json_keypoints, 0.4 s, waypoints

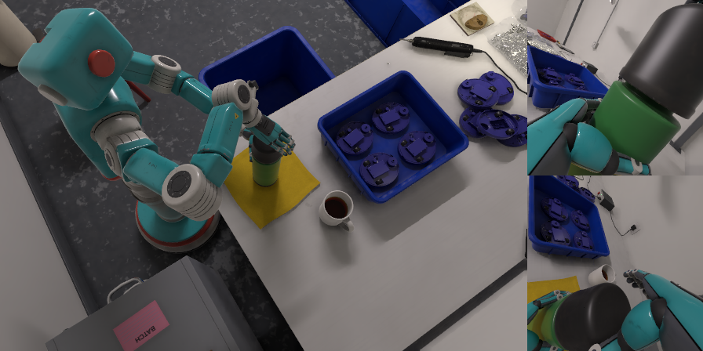R 329 -264 262, 0 1 -100, 55 -83 0, 63, tips 10 -23 71, 14 86 71, 3 85 73, -8 86 70, -20 81 57. L 321 -260 152, -33 -94 -7, -94 33 0, 63, tips 10 6 81, 15 -72 81, 3 -71 82, -8 -71 80, -18 -69 67. Camera 133 -542 1021, 17 26 -95, 84 -54 0
{"right": {"points": [328.7, -264.9, 382.1, 306.2, -229.2, 262.3, 352.1, -298.9, 261.9], "thumb": [10.0, -23.0, 71.4], "index": [14.2, 85.6, 71.4], "middle": [3.0, 85.5, 72.5], "ring": [-8.4, 86.3, 69.9], "little": [-19.8, 80.7, 57.3]}, "left": {"points": [360.7, -147.6, 159.9, 281.4, -246.5, 151.7, 360.0, -274.3, 151.6], "thumb": [10.5, 6.1, 81.4], "index": [14.6, -71.7, 80.9], "middle": [3.3, -70.5, 82.4], "ring": [-7.5, -70.8, 80.2], "little": [-17.6, -69.0, 67.3]}}

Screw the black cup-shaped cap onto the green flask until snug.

{"right": {"points": [328.2, -262.0, 381.6, 286.9, -257.0, 261.5, 370.0, -265.0, 261.6], "thumb": [9.9, -22.7, 72.0], "index": [14.2, 85.2, 71.9], "ring": [-8.3, 86.4, 70.3], "little": [-20.3, 81.8, 55.3]}, "left": {"points": [360.5, -147.7, 159.3, 286.3, -248.5, 151.5, 354.7, -272.7, 151.3], "thumb": [11.4, -43.9, 69.3], "index": [14.1, -34.4, 81.7], "middle": [3.4, -52.4, 82.4], "ring": [-7.7, -58.7, 82.4], "little": [-18.8, -66.9, 68.4]}}
